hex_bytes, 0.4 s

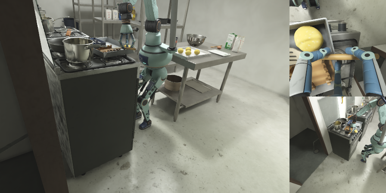R -95 329 1292, 11 98 -17, 7 -17 -98, 45, tips 0 -30 147, 26 16 146, -27 15 146. Base. Camera 1314, 5 49 87, 100 -10 0

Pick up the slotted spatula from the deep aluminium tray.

81A8597F3B6C72863CAE4800800800800800800800800800800800800
